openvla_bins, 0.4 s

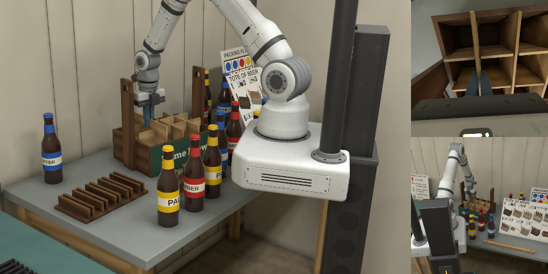R -197 -48 1773, -2 93 35, 74 -22 63, 4. Base. Camera 733, 2 -94 -35

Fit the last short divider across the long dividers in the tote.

127 148 136 128 128 128 1 128 128 128
